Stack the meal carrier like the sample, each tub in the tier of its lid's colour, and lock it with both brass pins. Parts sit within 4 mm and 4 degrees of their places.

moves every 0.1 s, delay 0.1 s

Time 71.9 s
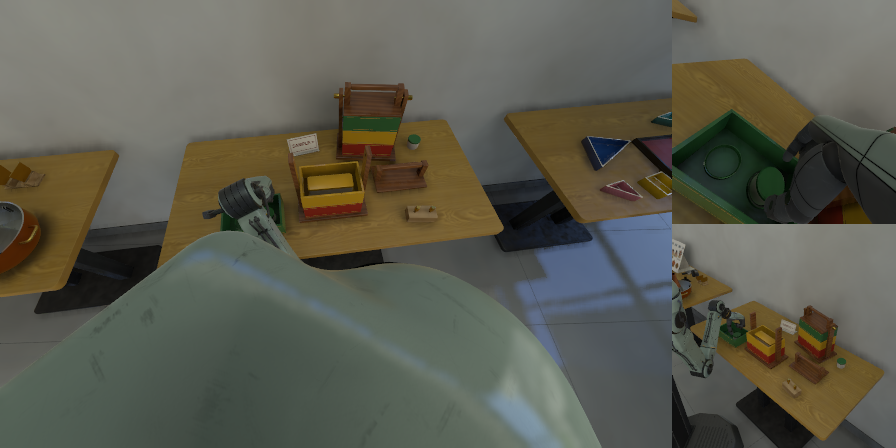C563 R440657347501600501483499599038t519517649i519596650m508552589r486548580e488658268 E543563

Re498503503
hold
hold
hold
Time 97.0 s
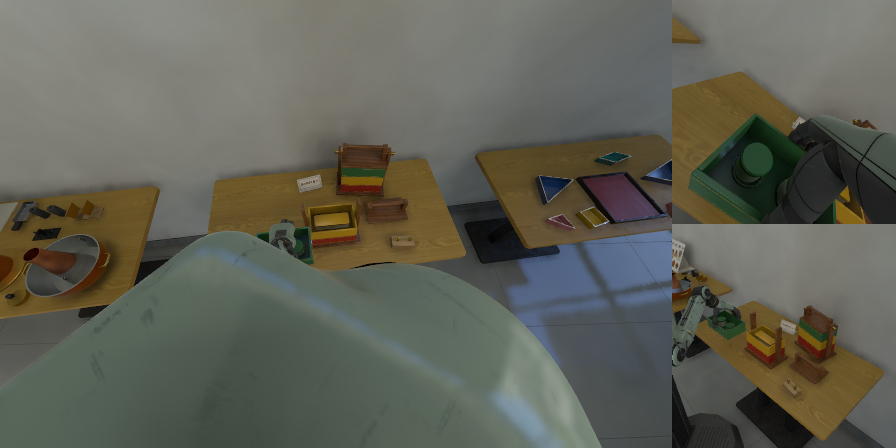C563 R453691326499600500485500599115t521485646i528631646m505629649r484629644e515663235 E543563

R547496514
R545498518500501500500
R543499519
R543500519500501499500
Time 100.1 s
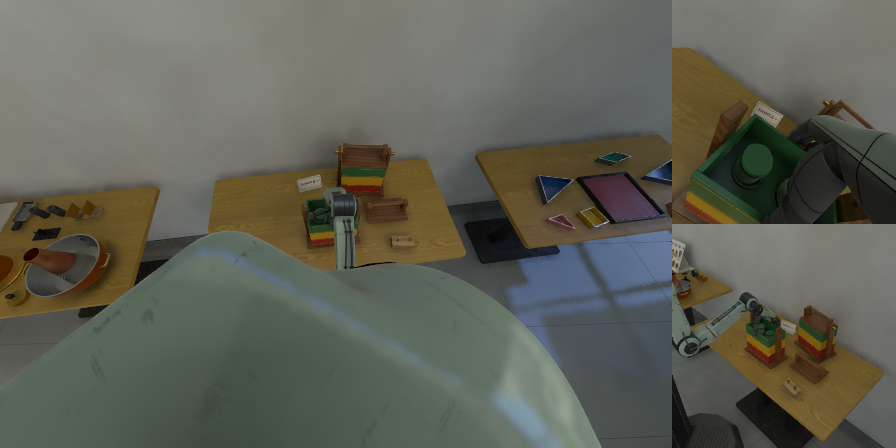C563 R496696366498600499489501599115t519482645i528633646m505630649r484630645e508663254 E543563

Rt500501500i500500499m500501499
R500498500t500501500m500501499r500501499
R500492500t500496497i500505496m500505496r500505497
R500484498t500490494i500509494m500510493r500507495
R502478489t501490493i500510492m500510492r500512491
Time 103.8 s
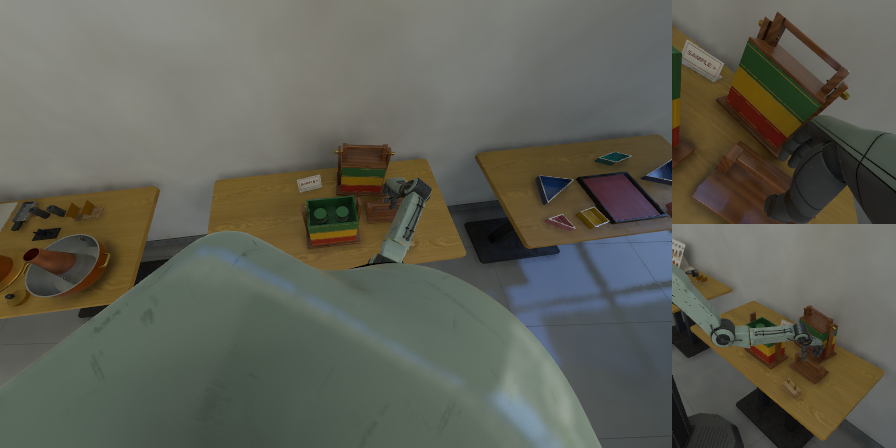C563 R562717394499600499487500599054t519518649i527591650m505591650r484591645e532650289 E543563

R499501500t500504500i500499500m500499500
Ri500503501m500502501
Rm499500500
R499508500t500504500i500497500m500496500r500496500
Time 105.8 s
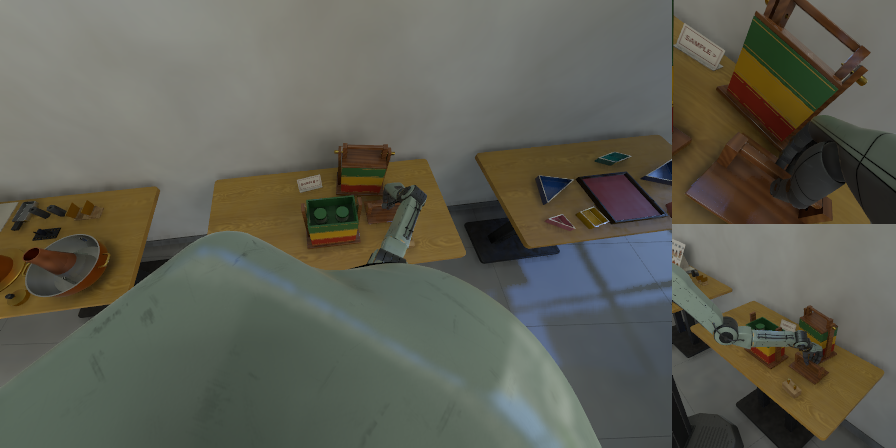C563 R562727395500600500487500599013t520538649i527571650m505570651r484572645e533648291 E543563

Rt502522492r500498499
Rt502523492i499487495m501494497r500496498
R500492500m501495498
R500479499t502522493r500497499
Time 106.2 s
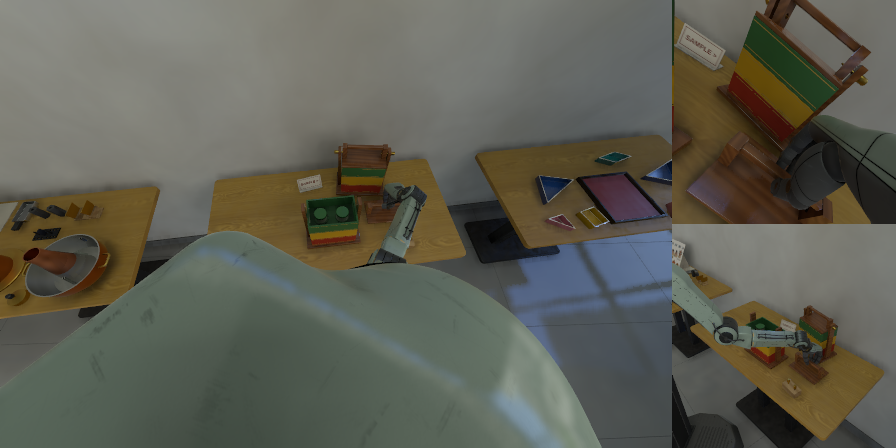C563 R562727395500600500487500599011t520540649i527569651m505570650r484569646e533648291 E543563

R501464497i500486495
R500453492
R500449488
R500447486
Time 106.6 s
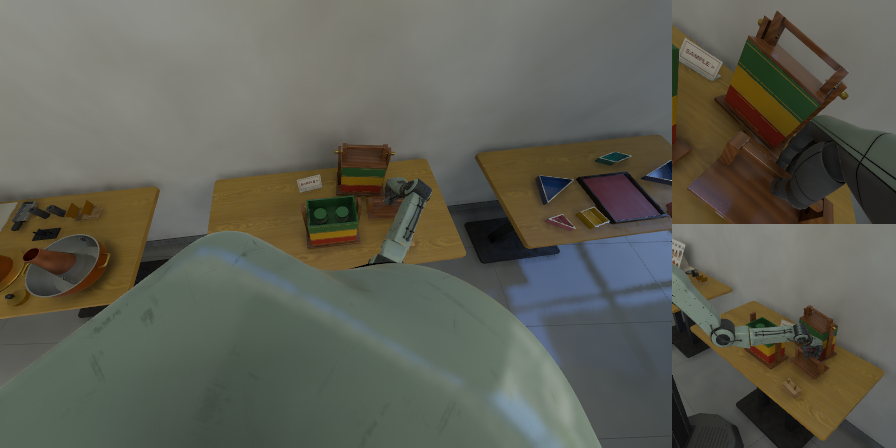C563 R562713393500600501487499599011t521540649i527570650m505569649r484568645e531651287 E543563

R500447484
R500446484
R500447484t500521493
R498446484
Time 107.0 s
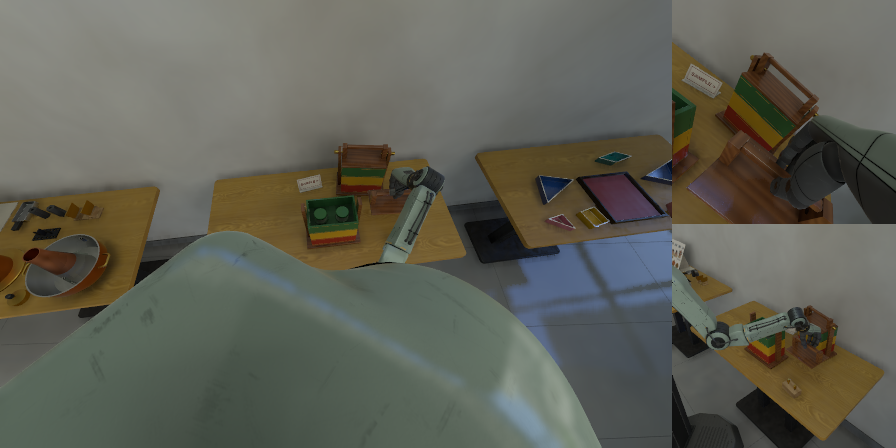C563 R562690386501600501487499599011t521540649i527570651m506569650r484568645e530653283 E543563

R492448484
R484450483
R473458483499501501500
R462466484
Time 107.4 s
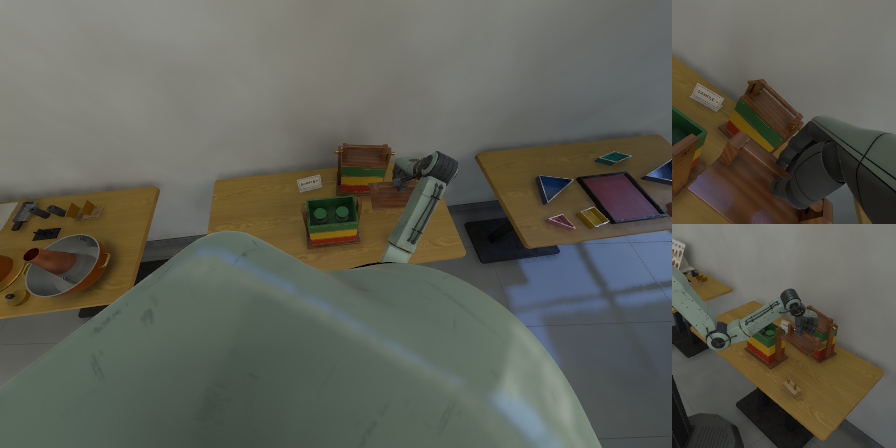C563 R558668379500600501487499599011t520540649i527570651m506569650r484568645e530653283 E543563

R454478486499500500500
R449488488
R447497490
R446501492
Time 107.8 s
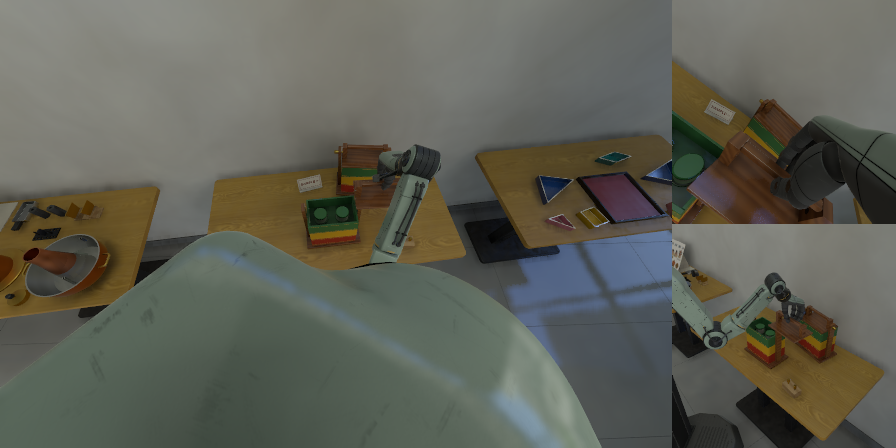C563 R542658373501600501488499599011t520540649i527570651m506569650r484568645e523655281 E543563

R446502492
R446503491
R448503491
R451502492
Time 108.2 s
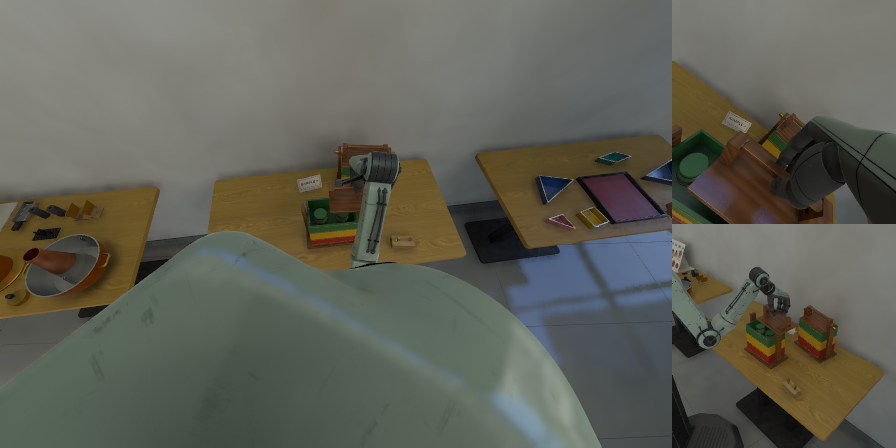C563 R518659369501600501488500599011t520540649i527570651m506569650r484568645e513658275 E543563

R460502494
R471501496
R484500498
R494499499
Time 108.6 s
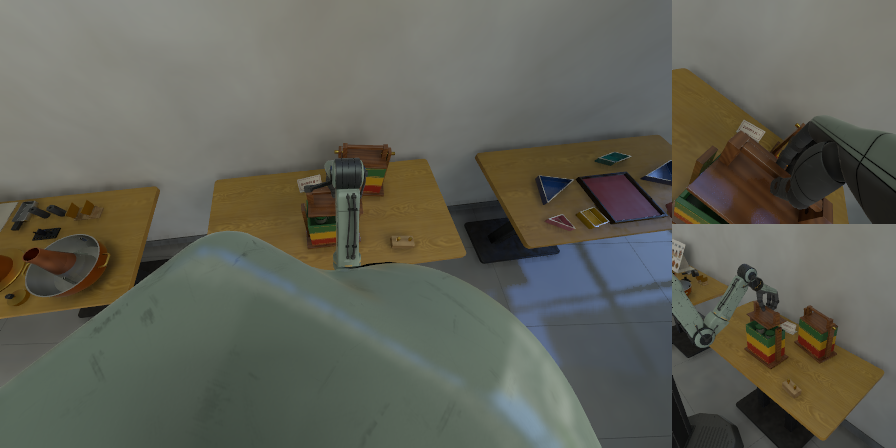C563 R498660366501600500488500599011t520540649i527570651m506569650r484568645e508659272 E543563

Rt499521492r501497499
hold
hold
R500500499
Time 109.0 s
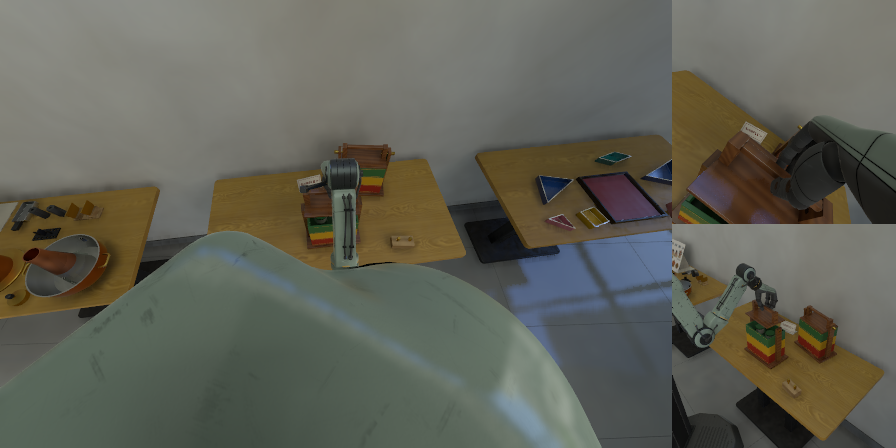C563 R496660366500600500488500599011t520540649i527570651m506569650r484568645e507660272 E543563

R501501499501498501500
R501502499501497501500
R501503499501497501500
R500506500501498501500
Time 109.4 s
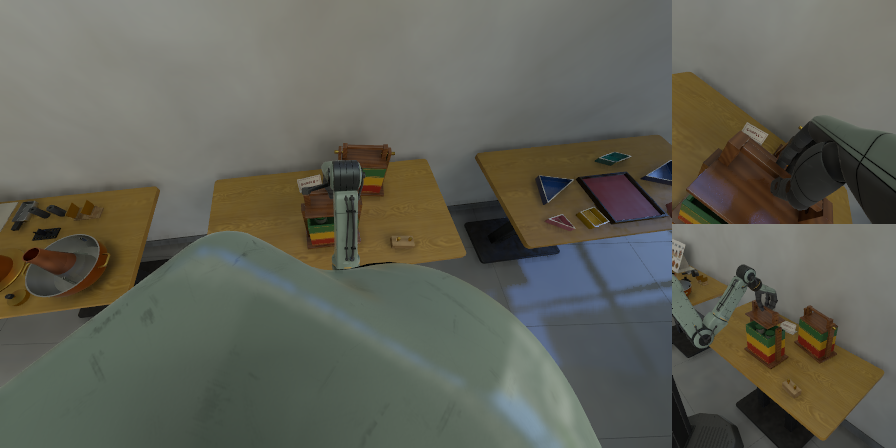C563 R496661366499600501486499599011t520540649i527570651m506569650r484568645e508660270 E543563

R500511500501498501500
R500518499
R501525499
R501524500
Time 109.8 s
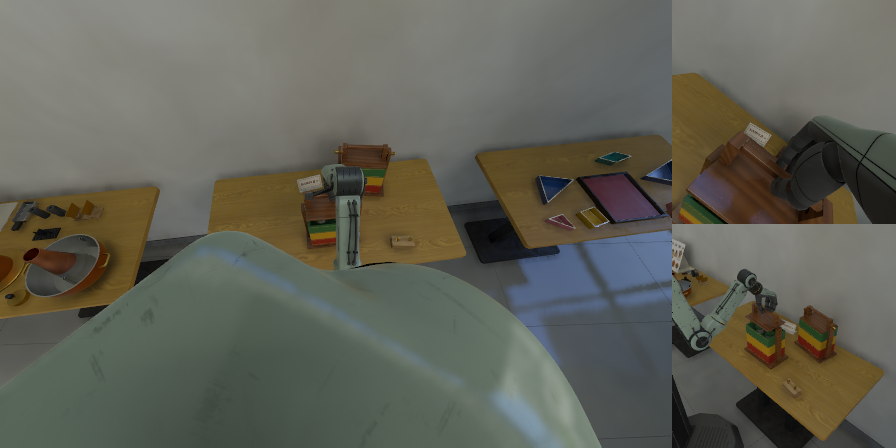C563 R496667366498600502483497598011t520540649i527570651m506569650r484568645e508661266 E543563

R500519500
R500514500
R500510499
R500505499
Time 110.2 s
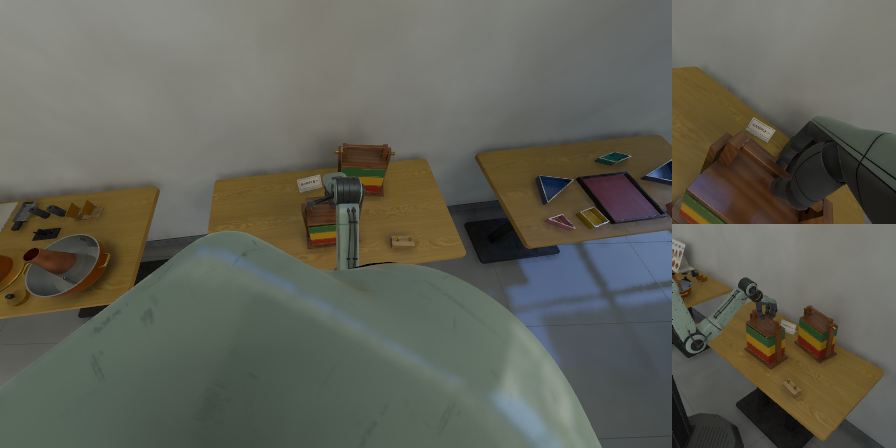C563 R496676366498600502483498599011t520540649i527570651m506569650r484568645e508662261 E543563

R500501499
hold
R500500500
Rt499520493m500496498
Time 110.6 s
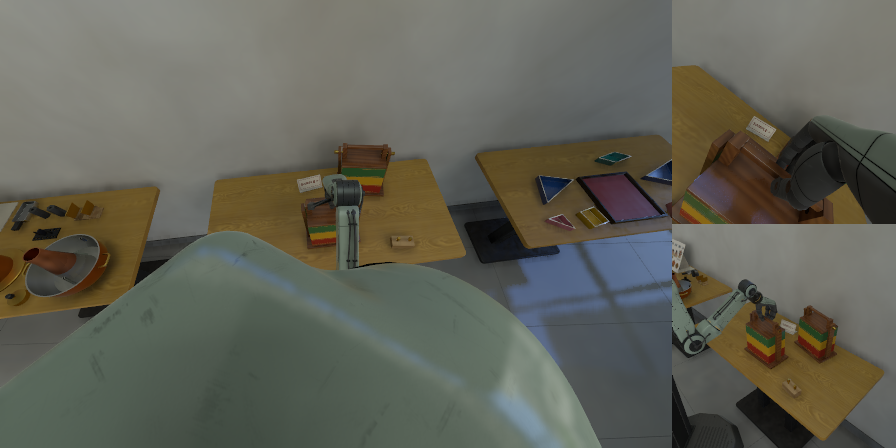C563 R496677366498600502483497599011t520540649i527570650m505569649r484568645e508662260 E543563

Rt499510497i500493498m500498499r500499499
Rt501500500i500501500m500500501r500501500
Rt500499500m500501500
Ri500501500m500501500r500501500
Rt499500500i500501500m500501500r500501500
Rt500499500i500501500m500502500r500502500
R500496500t500495500i500506500m500505500r500506500
R500491500t499491499i500509499m500509499r500510500
R500484500t499490499i500511499m500511500r500510500
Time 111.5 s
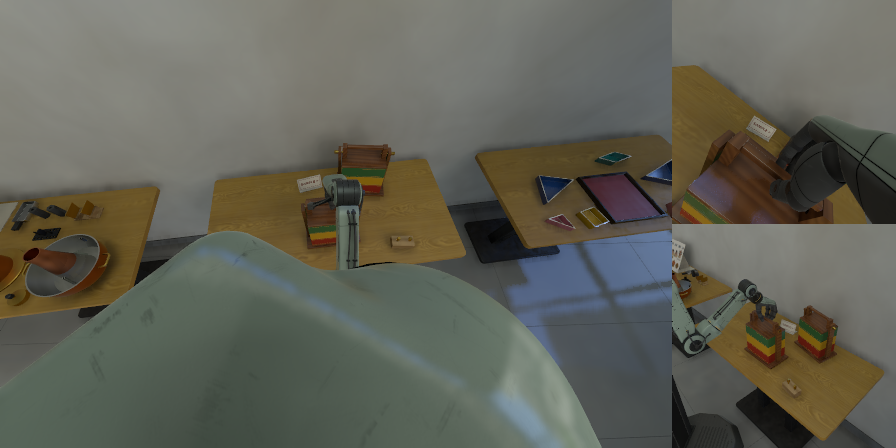C563 R496677366498600502483497599016t520537649i528572651m505572650r484571645e508662260 E543563

R500479500t499490499i500511499m500512500r500511500
R500479500t500494500i500508500r500509500
R500483500
R500490500
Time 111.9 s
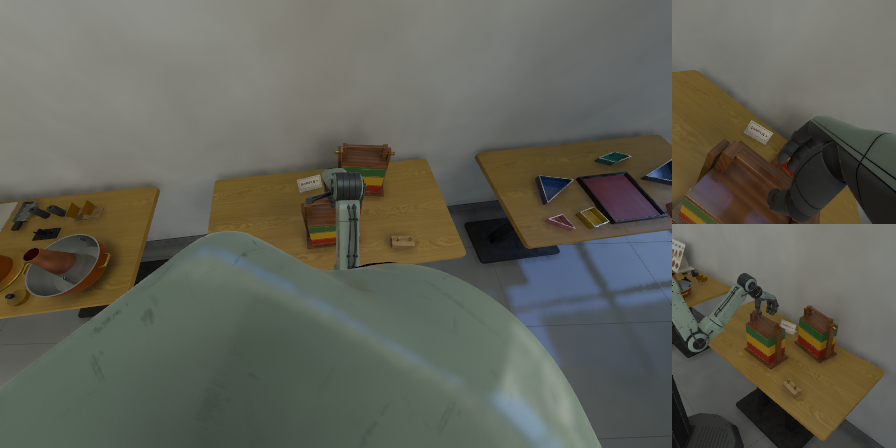C563 R496669366498600503483497599042t519525648i528586650m505586650r484585645e508661265 E543563

hold
hold
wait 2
Rt500496501i499506501m500494497r500499499
Rt500484502i497519502m501477482r500483492
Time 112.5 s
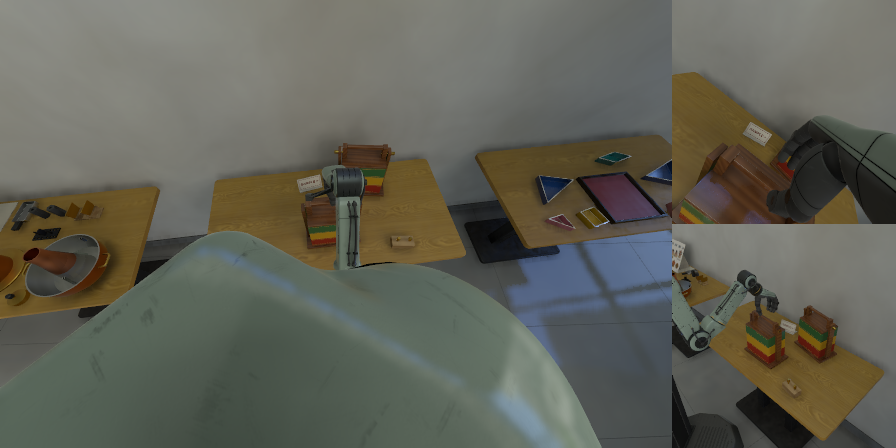C563 R496666366498600502483497599045t519524648i528588650m505587650r484588645e508661266 E543563

Rt500474501i494526501m502469463r501468472
Rt501472499i494525498m502473448r502465450
Rt501479498i495519496m502487463r502479447
Rt500487497r501493464
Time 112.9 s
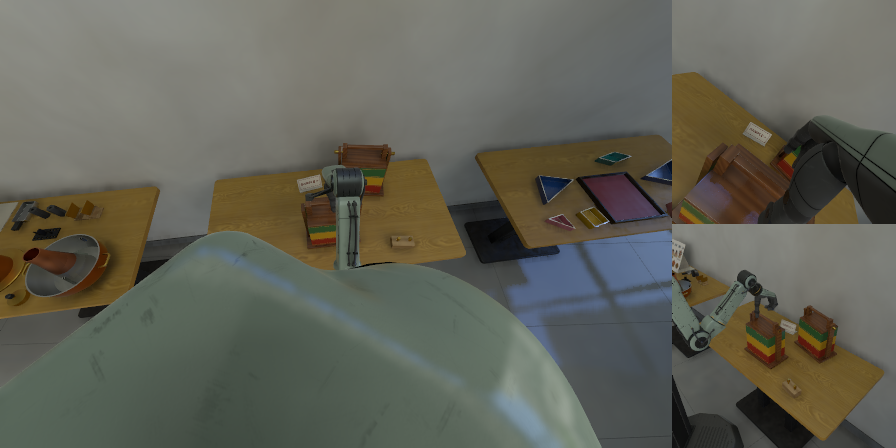C563 R496666366498600502483497599070t520496649i521617650m508553603r486551605e508661266 E543563

Rm500499493
Rt500497499m500500495r500500495
R501500500t500505501i500495501
R510501501500500497500t500509502i500489502
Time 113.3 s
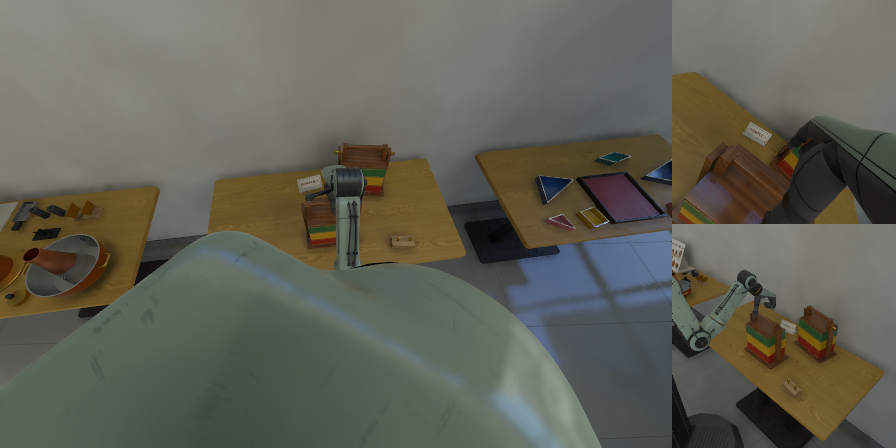C563 R496666366498600502483497599082t520487647i520624648m508552590r486549580e508661266 E543563

R521504502501501493500t500513501i500487501
R534507503501502490500t500512501i500487501
R544510504500503487500t500511500i500489500
R548513503501503485500t500510500i500489500
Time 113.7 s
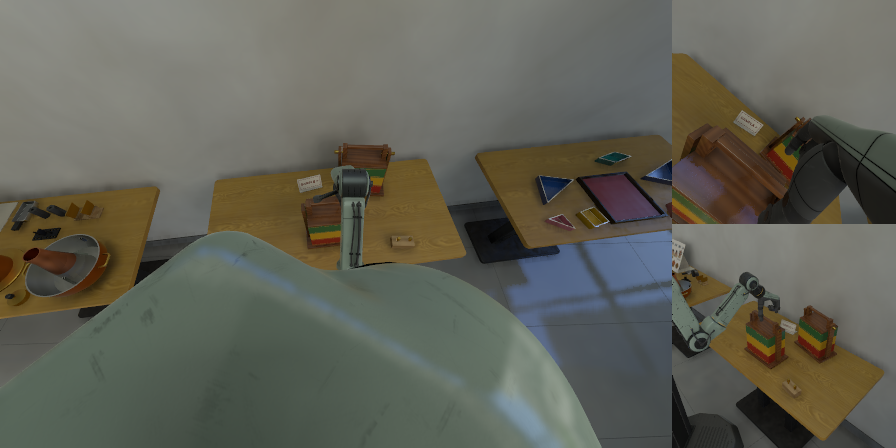C563 R508669367510600503485499599060t520502649i520609650m508552590r486549580e509661266 E543563

R548517501501503483500t500511500i500489500
R548521498501503483500t500510500i500489500
R547524496501503483500t500510500i500489500
R544529493501504483500t500509500i500489500
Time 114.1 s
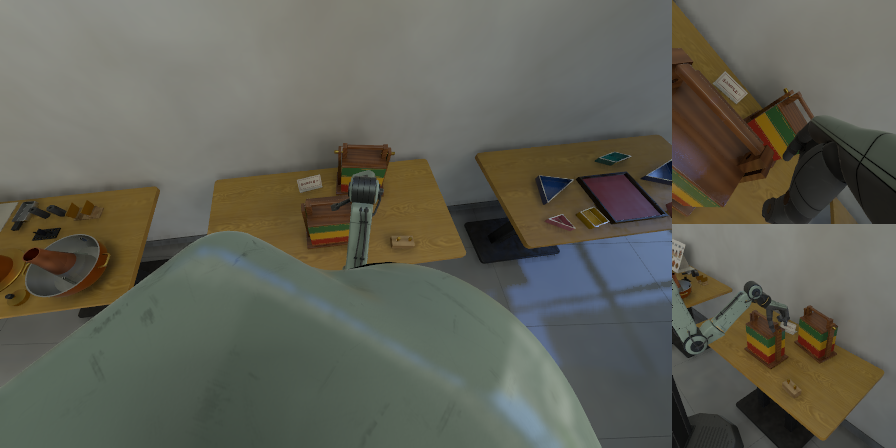C563 R530676367533594503489501599040t520514649i520595650m508552590r486549580e510662262 E543563

R542532491501504483500t500509500i500495500
R539534489501503483500t500504500i500499500
R537536487501503483500t500503499i500495499m500500499r500500499
R536538486501503483500t500499500i500499500m500501500r501500500
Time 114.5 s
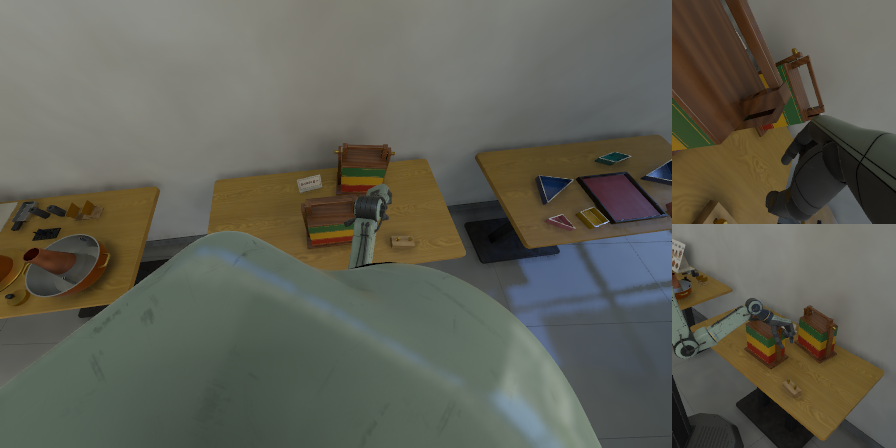C563 R548688364552585501495502600028t520523649i520588650m508552590r486549580e510663252 E543563

R536539485502503483500t500503500i500498500
R536539486502503484500t500504500i500498500
R535540486501503484500t501512498i501489498m500500497r500500497
R534538487501503484500t500502500i499500500m500500501r499500500
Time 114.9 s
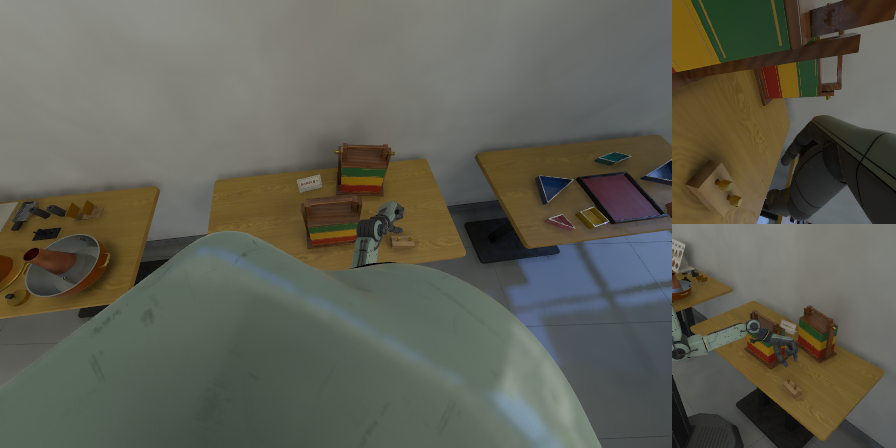C563 R567706357573568498501501600024t520526649i520585650m508553589r487549580e509664244 E543563

R532535487501502485500m500500501
R525529490501501489500i499506501
R517521493501501492500
R509512496
